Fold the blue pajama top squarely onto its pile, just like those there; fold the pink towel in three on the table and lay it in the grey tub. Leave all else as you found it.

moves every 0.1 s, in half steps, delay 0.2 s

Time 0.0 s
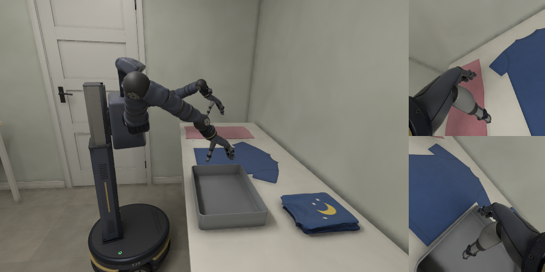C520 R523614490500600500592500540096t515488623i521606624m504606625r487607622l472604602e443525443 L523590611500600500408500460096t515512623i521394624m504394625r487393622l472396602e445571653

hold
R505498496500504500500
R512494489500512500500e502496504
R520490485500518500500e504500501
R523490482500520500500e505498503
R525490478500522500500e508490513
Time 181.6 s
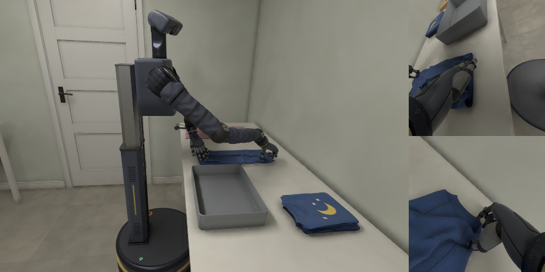C520 R604641548508599513592488537037t515511624i515583625m506543574r490540566l478539560e521578479 L490645559493599510443487581030t555396574i527356597m504346601r482355597l460377585e472578652

hold
Lm501504504
Lm501504505
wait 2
R502508501 L499504502
L496504502
R503508502 L493504503m501505505
R503508502t502501500 L493502503
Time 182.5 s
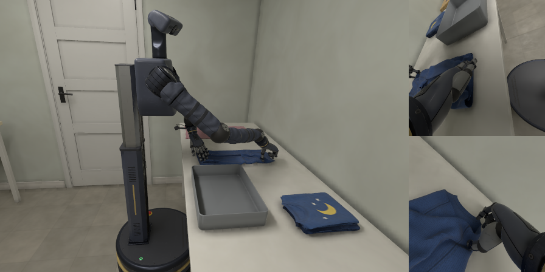C520 R604641548508599513592488537038t515510624i515583625m506543574r490540566l478539560e521578479 L490645559493599510443488581030t555396574i527356597m504346601r482355597l460377585e472578653

R505508503 L492502504
R506508502 L492504504m502505506
R506508502t501502500 L492504504
R506506502t500503501 L492504504
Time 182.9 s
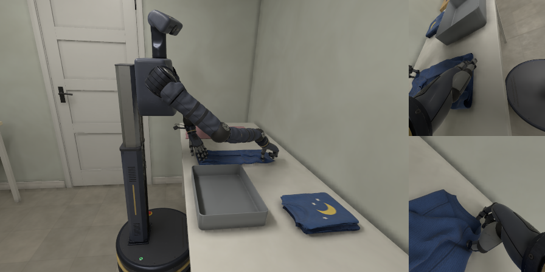C520 R605641549508599513592488537039t516510624i515583625m506543574r490540566l478539560e522578480 L488645559493599510443488581030t555396574i527356597m504346601r482355597l460377585e471578653

R506506502 L492504504
R506508502t499503501 L493504503
R506508502 L493504503
L495504504
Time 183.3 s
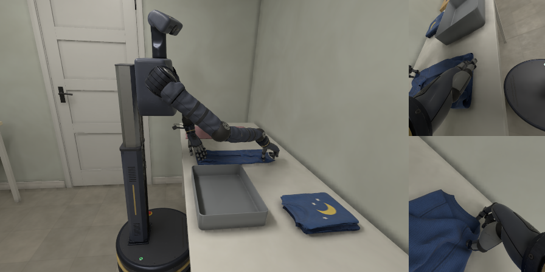C520 R606641549508599513592488537038t516510625i515583625m506543574r490540566l478539560e522577481 L487645560493599510443488581030t555396574i527356597m505346602r482355597l460377585e469578654

R504508501t499504499
Rt498504499 L499504502m501506506
hold
hold
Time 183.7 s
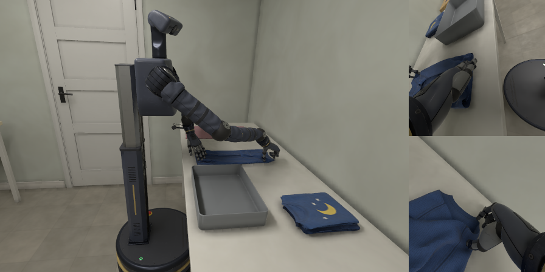C520 R606641549508599513592488537036t516512624i515583625m506543574r490540566l478539560e522577482 L486645560493599510443488581030t555396574i527356597m505346602r482355597l460377585e469578654

hold
Rt498502500
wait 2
R501502498t498502500 L500486503
R501496498 L502466504
R501490498t498501500 L505456506m500504504
R501486498 L507458505m499498498
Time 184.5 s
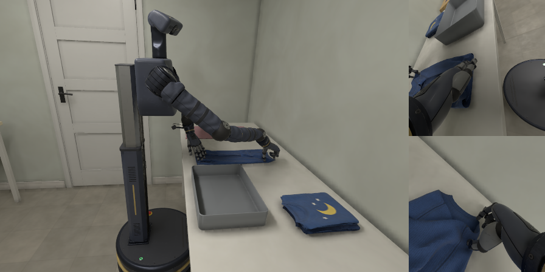C520 R606641549508599513592488537036t515513624i515583625m506543574r490540566l478539560e522577482 L486643561493599511443487581028t555396574i527356597m505350606r482355597l460377585e469577655

R500482500t500499500 L509466509m499495495
R500482500t501498500 L509476511
R500482500 L516482516
R500484500t501499500 L522484520m500499499
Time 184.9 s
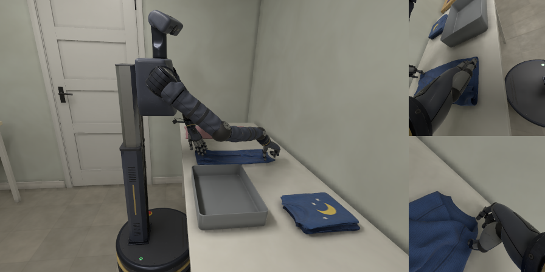C520 R606638549508599513592487537035t514513624i515583625m506543574r490540566l478539560e522576480 L487635562492599511443486581029t555396574i527356597m505348604r482355597l460377585e471573657

R500486500 L527484524500498500500
R500486500 L534484528
R500488500 L539484535
R500492500 L544484538e506454523
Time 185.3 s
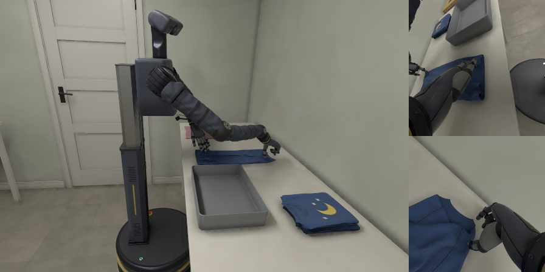C520 R606635549508599513592487537037t515512624i515583625m506543574r490540566l478539560e523576479 L492631567492599511442486580030t555396574i527356597m504346602r482355597l460377585e471567661

R499496502499502502500 L551486543500498500500
R497498500 L556488546
R493500503499502504500 L560488547
R489502502499504504500 L563488549
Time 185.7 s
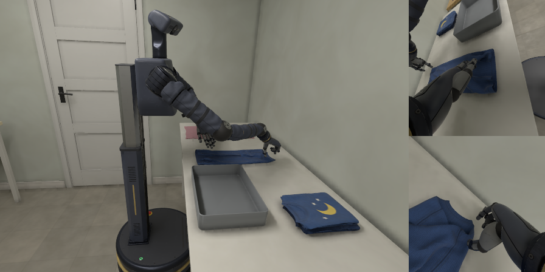C520 R606633549508599513592488536037t515512624i515583625m506543574r490540566l478539560e523575479 L502628575492599511442486580030t555396574i527356597m504346602r482355597l460377585e471558666

R485500504498504503500 L566490549500498500500
R482502502498504503500 L567492547
R478500504499504504500 L567494547
R478500504499504504500 L567496544
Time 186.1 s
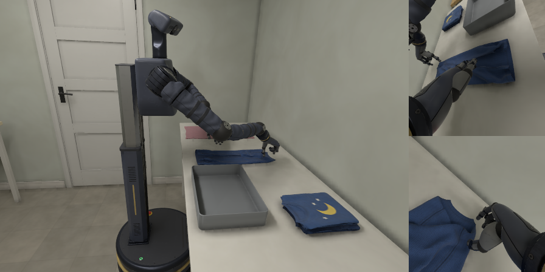C520 R604633550506599512593491534037t515512624i515583625m506543574r490540566l478539560e522576478 L516626585492599511441486580030t555396574i527356597m504346602r482355597l460377585e472551668

R477500506499504504500 L565496540500498500500
R477500506498504503500 L564496535
R477502506497504505500 L563498529
R477500506498504506500 L563502522e531496487
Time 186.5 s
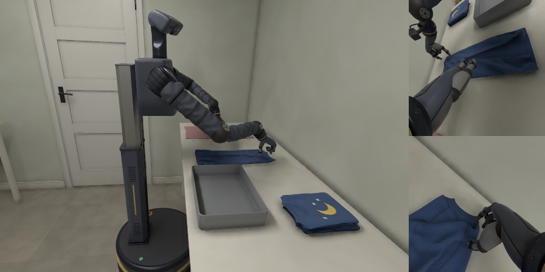C520 R599634551503599511595494531037t515512624i515583625m506543574r490540566l478539560e521578477 L530625595491599511441486579030t555396574i527356597m504346602r482355597l460377585e475548668

R479500505499504504500 L567504515e539498483
R484500501499504504500 L571508510
R489502502499504504500 L573510504
R493502503498504503500 L573510500
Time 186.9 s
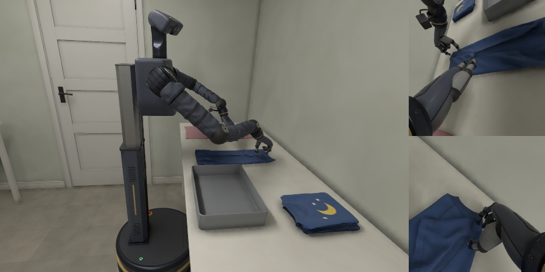C520 R594634552500600510596497528037t515512624i515583625m506543574r490540566l478539560e520579477 L545625599491599511440486579030t555396574i527356597m504346602r482355597l460377585e482548664

L571514496
R497504500499502502500 L568516496
R500508500 L565518494
R500510500 L561518494
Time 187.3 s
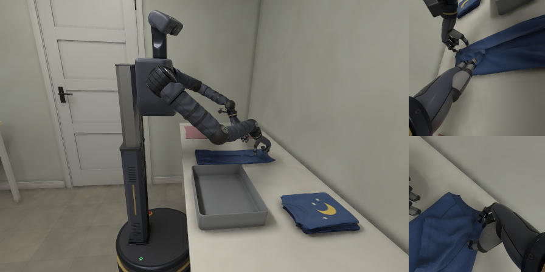C520 R593634552498600509596499526037t515512624i515583625m506543574r490540566l478539560e520580478 L560628599491599511441486579030t555396574i527356597m504346602r482355597l460377585e492552657

R500512500 L551520494
R500514500 L545520495
R498516499 L538522498
R498516499e500498500 L532522500
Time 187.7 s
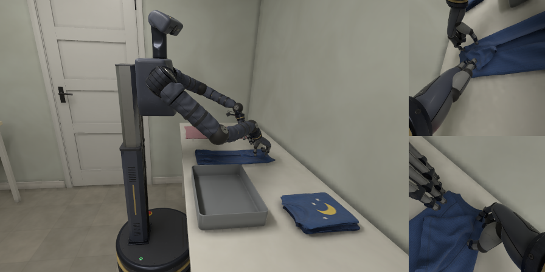C520 R593636552498600509597500526037t515512624i515583625m506543574r490540566l478539560e519580479 L572632597491599511441486579030t555396574i527356597m504346602r482355597l460377585e500556648

R500514500 L523526502
R502512501 L519530501
R499514502 L513536502
R500512500 L509536501
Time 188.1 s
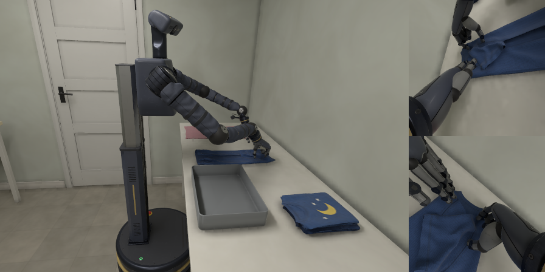C520 R593640552498600509597500526037t515512624i515583625m506543574r490540566l478539560e519580480 L579638597491599511441486579030t555396574i527356597m504346602r482355597l460377585e503559641

R500508500 L504524501
Le505496496
hold
hold
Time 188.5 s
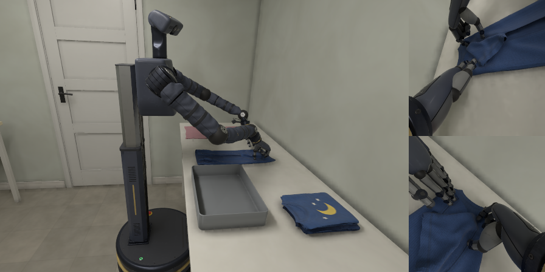C520 R593642552498600509597500526037t514511624i515583625m506543574r490540566l478539560e519581480 L580644597491599511440486579030t555396574i527356597m504346602r482355597l460377585e504562638

hold
Rt501499501 L499502502
L499504502
L499506502
L500504500
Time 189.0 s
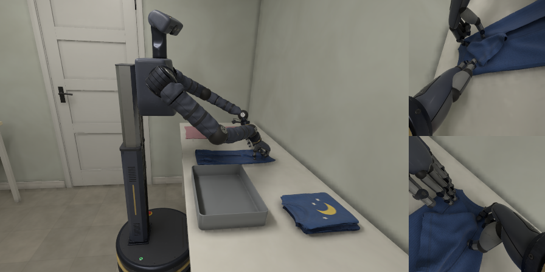C520 R593642552498600509597500526037t515511624i515583625m506543574r490540566l478539560e519581480 L580644598492599511440486579030t555396574i527356597m504346602r482355597l460377585e504561638

hold
L500504500
hold
L500504500
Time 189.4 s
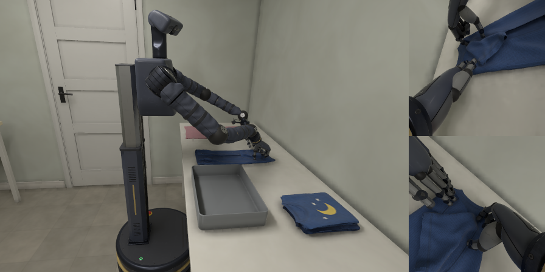C520 R593642552498600508597500526037t515511625i515583625m506543574r490540566l478539560e519581480 L580644598492599511440486579030t555396574i527356597m505346601r482355597l460377585e504562638

Rt501499499 L500504500m499502502
L500504500
L500506500
hold
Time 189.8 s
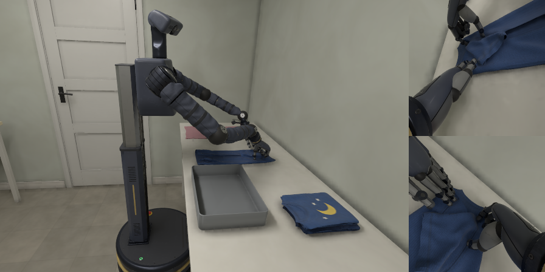C520 R593642552498600508597500526037t515511624i515583625m506543574r490540566l478539560e519581480 L580645598492599511440487579030t555396574i527356597m505346601r482355597l460377585e504562638

Lm500503503
hold
hold
R501500496 L499506502m499503504
R500500493500502500500t500500501
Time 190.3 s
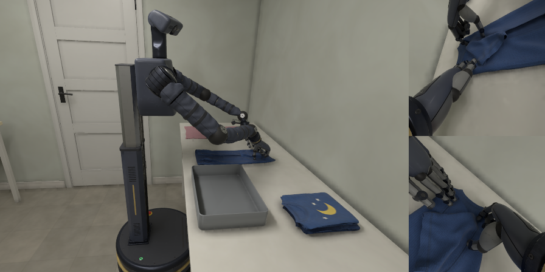C520 R593642552498600508597500526037t515511624i515583625m506543574r490540566l478539560e519581480 L580645598493599510440487579030t555396574i527356597m505346600r482355597l460377585e504562638

R501502491 L499506502m499504505
R501502491500504500500 L499508502
R502500490
R502500490500504500500t499500500 Lm499505505
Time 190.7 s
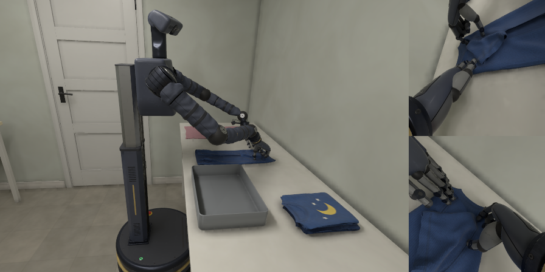C520 R593642551498600508597500524037t516511625i515583625m506543574r490540566l478539560e519581479 L580645598493599510440488579031t555396574i527356597m505345600r482355597l460377585e504563638

R504502488500504500500 L497508500m499505506
R504502488500504500500 L499510502
R504502488500504500500t498500499 Lm499505506
R502502490500504500500 Lm499506507
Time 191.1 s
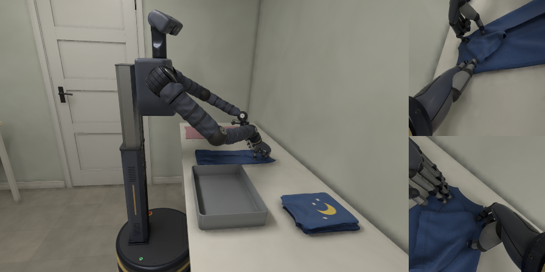C520 R593641548498600509598500521037t516511625i515583625m506543574r490540566l478539560e518581478 L580646598493599510440488579031t555396574i527356597m505345600r482355597l460377585e504563638

R502502490500504500500
R502502490 Lm499507507
R501502491500502500500t499499500
R502500494500502500500 Lm499507507
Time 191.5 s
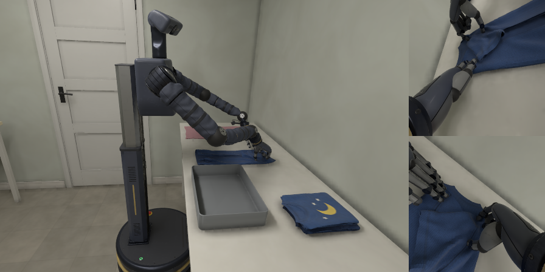C520 R593642546499600509598500519037t515511624i515583625m506543574r490540566l478539560e518582476 L581645598494599509440489579030t555396574i527356597m505346601r482355597l460377585e504563638

R502500497
hold
Rt501500500
hold
Lm499507508
hold
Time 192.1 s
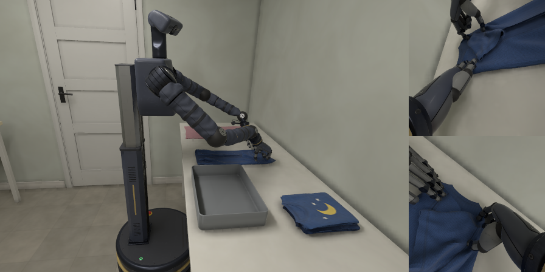C520 R593642545499600509598500518037t515511624i515583625m506543574r490540566l478539560e518582476 L581645598494599509440489579030t555396574i527356597m505346601r482355597l460377585e504563638

R502502501
Lm499508508
hold
L496510502
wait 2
R502480501t500505500i500495500 L498496506
R502460501 L497482508
R501452498i500495500 L499470509
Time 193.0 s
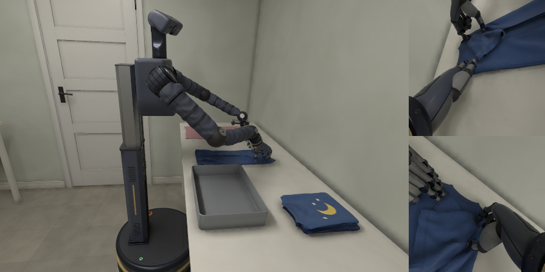C520 R593641545499600509598500518037t515511624i515583625m506543574r490540566l478539560e518581475 L581645597494599509440489579030t555396574i527356597m504347602r482355597l460377585e504563638

R498454499t500504500i500495500 L499464509m499502503
R498462499498496499500t500516498i501484498m500500498r500500498l501500498 L498462506m500496497
R496472499497490498500t500502500i500497500m500500501r500499500l501500500 L497466505m501494494
R491480499495484497500t500497501i500504501m500500501r500500501 L494472505501502498500
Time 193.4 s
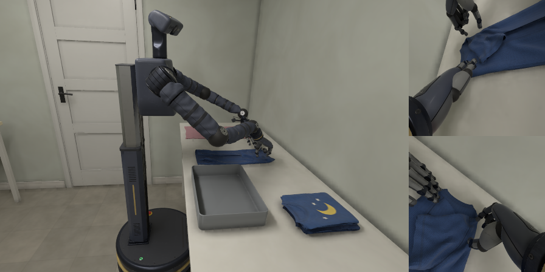C520 R594632545499600509598500518027t515517624i515575625m506543574r490540566l478539560e519579473 L580639599492599511440487579027t555396574i527356597m503353609r482355597l460377585e503559642

R485482497493480495500r500500501l500500501e506488475 L489476505502504494500m501497496
R477482494493478495500 L482478505503506492500
R470480491493478495500 L474476502503508492500
R461482490492478497500 L466476496503508492500
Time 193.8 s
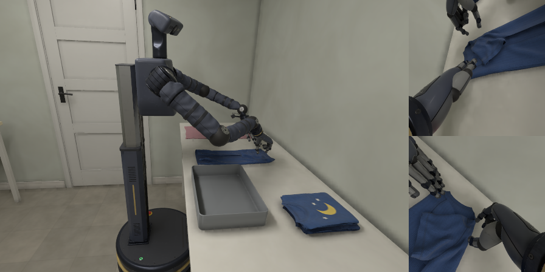C520 R591627545501600505595498530027t515518625i515576626m506543574r490540566l479539560e520577468 L579633600495599512442487580030t555396574i527356597m504347602r482355597l460377585e500556647

R455484488492478497500 L460478494503508492500e473478535
R449486486493476495500 L453478494503508492500
R443486484493476495500 L449478493501508491500
R437488483491476496500 L441482490500508493500
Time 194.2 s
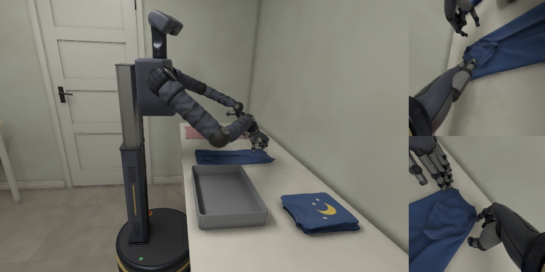C520 R583623542504600499589497546028t515517625i515576626m506543574r490540566l479539560e518576460 L571628600502599515446489583030t555396574i527356597m505347602r482355597l460377585e495552654

R432488482491476496500 L436484490503508492500
R431490484492474494500 L435486489503508492500
R429492482493474495500e485488455 L433486487503508492500
R428494481492474497500 L432488489503508492500
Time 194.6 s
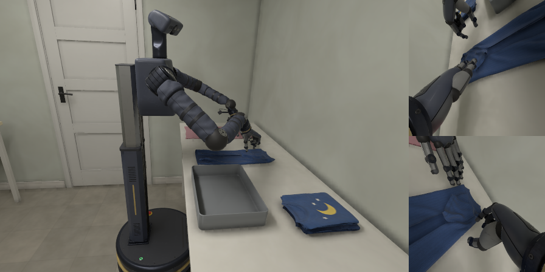C520 R569621538509599494579496561028t515517625i515576626m506543574r490540566l479539560e514576450 L559624598509598516450491586030t555396574i527356597m505346602r482355597l460377585e486549662

R429494482491474496500 L432490489501508491500
R433496485491474496500 L434494490501508491500
R436498487492474494500 L440496492503508492500
R438500488493476493500 L443500494503510492500
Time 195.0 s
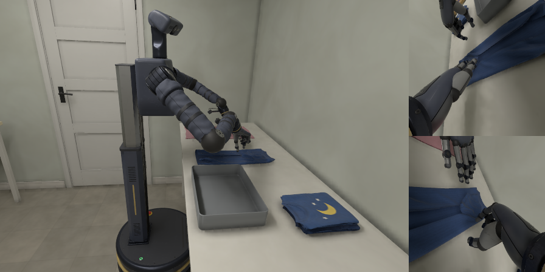C520 R554619534514599491566498575028t515517625i515576626m506543574r490540566l479539560e511574442 L545622596517597517455493589030t555396574i527356597m505346602r482355597l460377585e476548667

R439502489494476491500 L445502495501510491500
R441502490495476489500 L445502495501508491500
R440502492496476488500 L446500494501508491500
R441504493496478488500 L447500495500508490500
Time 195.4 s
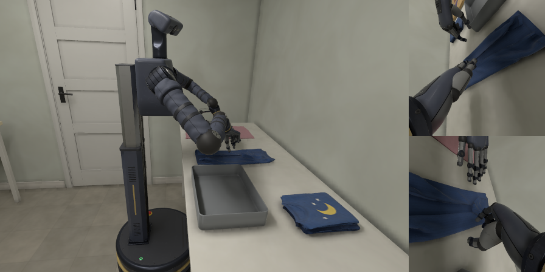C520 R541619532523597489551498586028t515517625i515576626m506543574r490540566l479539560e506573436 L533622595525595517460494592030t555396574i527356597m505346602r482355597l460377585e468548671

R442506496496478488500e481500482 L449502496500508490500
R442506496496478488500e483500483 L449502496501508491500
R442506496496478488500e480502486 L449502496500508493500
R443508497496480488500 L451502497500508493500
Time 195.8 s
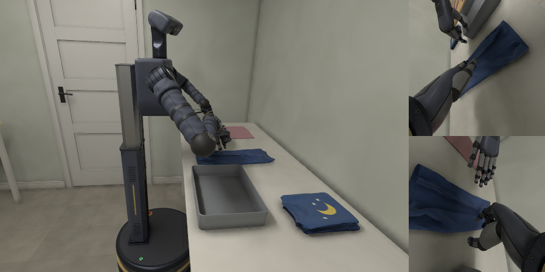C520 R529620531533594491535496594028t515517625i515576626m506543574r490540566l479539560e502573432 L522622594533593515465497594030t555396574i527356597m505346602r482355597l460377585e459547673

R444508500495480489500 L451502497501508491500
R445510498497480491500 L452502496501508491500
R450510499497482491500 L455502498500506493500
R451512500497482491500 L457502499500506493500
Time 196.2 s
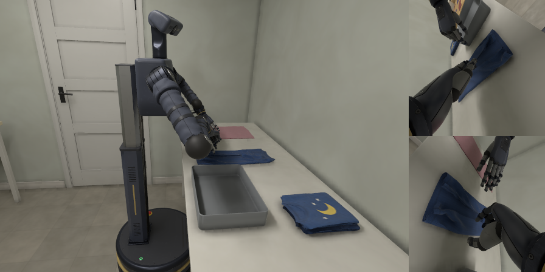C520 R517621531543590494520497598028t515517625i515576626m506543574r490540566l479539560e497575429 L511622593539591514471498596030t555396574i527356597m505346602r482355597l460377585e452545675

R450510502497482491500 L458502497500506493500
R453510501497484491500 L462504498502506494500
R456510501499484492500 L464504499502506494500
R460512501499486492500 L465504498501506496500
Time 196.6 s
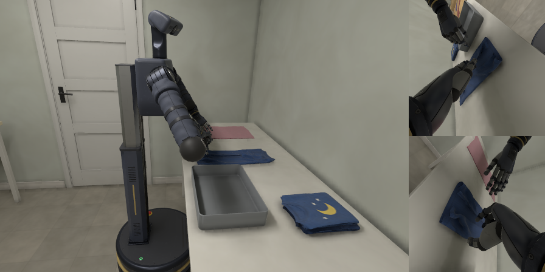C520 R507623531550587498507498600028t515517625i515576626m506543574r490540566l479539560e492577428 L503622593545588512475500597030t555396574i527356597m505346602r482355597l460377585e446543675

R466510500497488493500 L470502498501504496500
R477506501498492496500 L481502499500502497500
hold
hold
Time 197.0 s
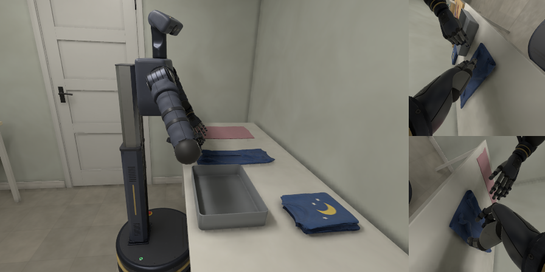C520 R499625531554584502497500600028t515517625i515576626m506543574r490540566l479539560e488579428 L496623592549587511479500598030t555396574i527356597m505346602r482355597l460377585e442542676

hold
L500500500t503502501i499502502m500501502
Lt519519511i496510510m499518514r500508508l500502502
Lt521547530i492520518m499571522r502549523l501518513
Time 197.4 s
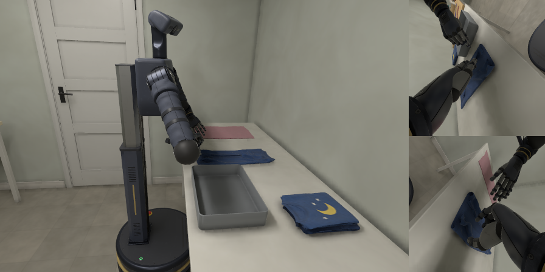C520 R499625531555584502496500600028t515517625i515576626m506543574r490540566l479539560e488579428 L496623592549587511479500598030t555396574i527356597m505346602r482355597l460377585e442542676

Lt500575543i491527520m501602489r506591504l510560515
Lt457589539i493526516m502583459r507589464l517579485
Lt445570521i496519510m503538456r505552451l514559462
Lt458537505l511523463
